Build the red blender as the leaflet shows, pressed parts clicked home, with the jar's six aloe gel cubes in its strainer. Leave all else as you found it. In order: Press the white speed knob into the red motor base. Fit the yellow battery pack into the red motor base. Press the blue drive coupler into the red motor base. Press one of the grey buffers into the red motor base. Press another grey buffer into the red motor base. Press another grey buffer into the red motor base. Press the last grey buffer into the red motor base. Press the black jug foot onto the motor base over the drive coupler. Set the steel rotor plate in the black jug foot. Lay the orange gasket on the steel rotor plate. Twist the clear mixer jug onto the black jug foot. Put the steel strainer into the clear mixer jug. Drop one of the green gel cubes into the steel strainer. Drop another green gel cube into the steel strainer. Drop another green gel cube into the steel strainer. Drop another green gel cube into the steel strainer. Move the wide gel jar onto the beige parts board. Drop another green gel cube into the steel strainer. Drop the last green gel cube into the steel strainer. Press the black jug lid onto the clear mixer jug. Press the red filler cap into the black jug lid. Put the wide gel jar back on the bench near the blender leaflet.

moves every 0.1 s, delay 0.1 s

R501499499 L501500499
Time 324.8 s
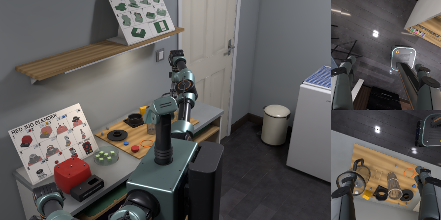C527 R514719718500600500466500406126t500425646i512574647m488574647e524680641 L406739455500600500534500594126t500575645i512426647m488426647e449666390

R501497499 L501498499
R501494499e501495500 L501495499e500496500
R501489498e503490500 L500490499e499493498
R501484498e502485500 L501485498e499487499
R500480498e500481500 L501481498e500481500
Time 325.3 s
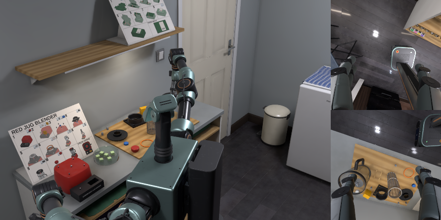C527 R514715718500600500466500406126t500425646i512574647m488574647e524676641 L406735455500600500534500594126t500575645i512426647m488426647e449662390

R500476499e497478500 L501477499e501476502
R501473499e494476500 L500473499e504471503
R501474499e495477500 L500474499e503473503
R501475499e496478500 L501476499e502476502
R501476499e498478500 L501478499e501478501
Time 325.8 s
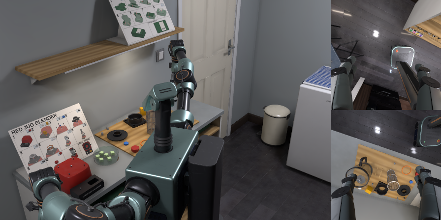C527 R514702718500600500466500406126t500425646i512574647m488574647e522664641 L406722455500600500534500594126t500575645i512426647m488426647e450648391

R501476498e499478500 L501478498e500478500
R500478498e501479500 L500479498e499480500
R500478499e500479500 L500479499e500479500
R501479499e501479500 L501480499e499479500
R501478499e501479500 L501479499e500479500
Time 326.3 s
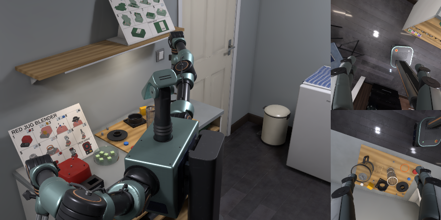C527 R514690718500600500466500406126t500425646i512574647m488574647e522653641 L406711455500600500534500594126t500575645i512426647m488426647e450637391

R501477499e500479500 L501478499e500478500
R501475499e499477500 L501476499e501477500
R501476498e500477500 L501477498e500477500
R501477498e500478500 L501478498e500478500
R501477498e500479500 L501478499e500478500
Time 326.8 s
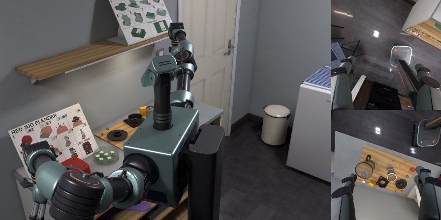C527 R514678718500600500466500406126t500425646i512574647m488574647e522641641 L406699455500600500534500594126t500575645i512426647m488426647e450625391

R501477499e500479500 L501478499e500479500
R501479499e501479500 L500480498e499480499
R501479499e501479500 L500479498e499480500
R500477498e500478500 L501478499e500478500
R500476498e500478500 L501477499e500478500
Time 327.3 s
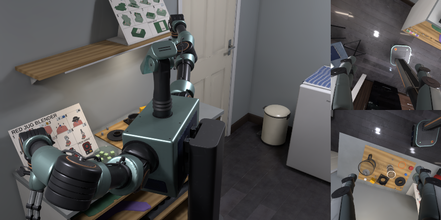C527 R514667718500600500466500406126t500425646i512574647m488574647e522629641 L406687455500600500534500594126t500575645i512426647m488426647e450614391

R501477498e500478500 L501478498e500478500
R501479499e502480500 L501480498e499480500
R501482499e506481500 L501483499e496484498
R501487498e507485500 L501488499e495490497
R501492498e504492500 L501493498e498494498
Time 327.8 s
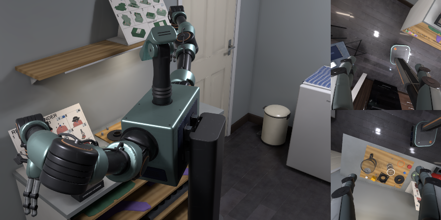C527 R514657718500600500466500406126t500425646i512574647m488574647e524619641 L406678455500600500534500594126t500575645i512426647m488426647e449605390

hold
hold
hold
hold
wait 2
R499501498500499500500
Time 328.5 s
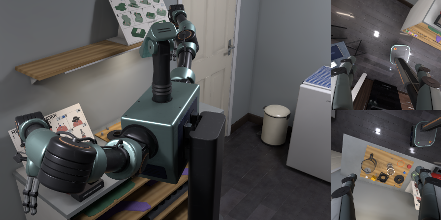C527 R514657718500600500466500406126t500425646i512574647m488574647e524619641 L406677455500600500534500594126t500575645i512426647m488426647e449604390

R497505499500498501500
R493511500499496501500
R490517500498495502500
R487524499498493502500
R483530498498491503500
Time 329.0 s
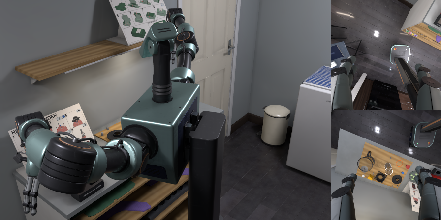C527 R510663718498600498472497404126t500425646i512574647m488574647e523620642 L406677455500600500534500594126t500575645i512426647m488426647e449604390

R481535496497490504500
R478541494496489505500
R475547490495488507500
R473552486495488508500
R471557481494487509500
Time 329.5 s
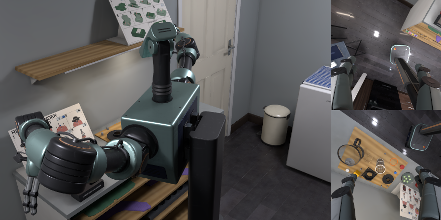C527 R496689714490599488495487401126t500425646i512574647m488574647e525631645 L406677455500600500534500594126t500575645i512426647m488426647e449604389

R470559475493488511500
R470562468493488512500
R470562460492489514500e511532500
R469563452491490515500e511531498
R471560446490492516500e512530496
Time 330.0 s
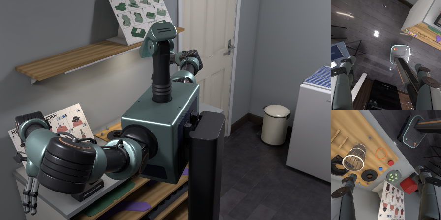C527 R481719698475593472518476405126t500425646i512574647m488574647e529643645 L406677455500600500534500594126t500575645i512426647m488426647e449604389

R472558438489494518500e515532494
R474552434489497518500e517532491
R473545434491500519500e519531489
R468536445496504521500e518531488
R464524465502508522500
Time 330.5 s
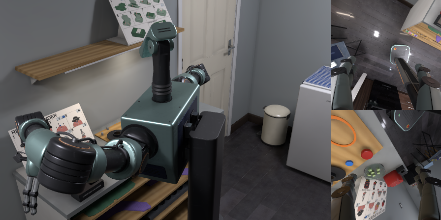C527 R463749662446571455534469411126t500425646i512574647m488574647e539663640 L406677455500600500534500594126t500575645i512426647m488426647e449604389

R464515481506511520500
R464511488508514518500
R465508491509515516500
R469506492508516514500
R473504493508517511500
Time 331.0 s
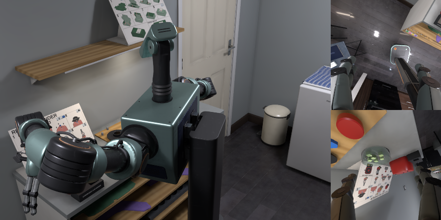C527 R445755655420555476521488403126t500425646i512574647m488574647e545674634 L406677455500600500534500594126t500575645i512426647m488426647e449604390

R478504493507519509500
R482503494506519507500 L501499499
R486503494505519504500
R490503493504519501500
R494505492503519499500
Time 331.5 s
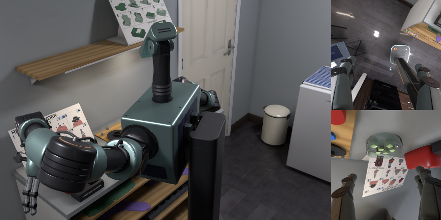C527 R435757653411545511488500401126t500425646i512574647m488574647e549687624 L406677455500600500534500594126t500575645i512426647m488426647e449604390

R498506491502519497500
R501506488500517495500
R503506485498515493500
R506507483497514491500
R508507480496513490500
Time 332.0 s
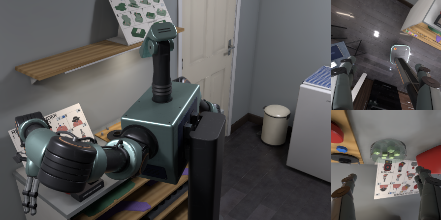C527 R434761647423552537458503409126t500425646i512574647m488574647e551699612 L406677455500600500534500594126t500575645i512426647m488426647e449604390

R509507476495511490500
R510507474494509489500
R511506471492507488500
R512504469491505488500
R512503468491503488500
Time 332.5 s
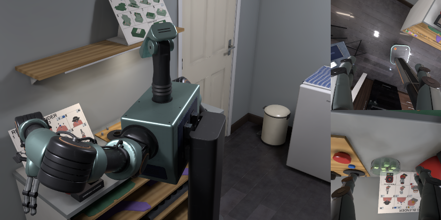C527 R441765632445572542443504418126t500425646i512574647m488574647e550709596 L406677455500600500534500594126t500575645i512426647m488426647e449604390

R511502468491502489500
R510499467491501490500
R510498468491500490500
R510497468491499491500
R510496470491498492500
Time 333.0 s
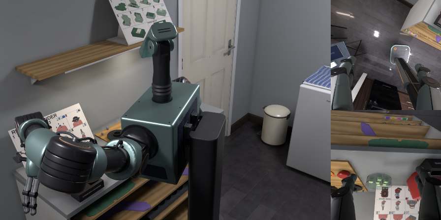C527 R446766616459586531442503418126t500425646i512574647m488574647e549714587 L406677455500600500534500594126t500575645i512426647m488426647e449604390

R510495471491497492500
R508494474492497493500
R507494477493497494500
R507494479494496495500
R507494481494496496500
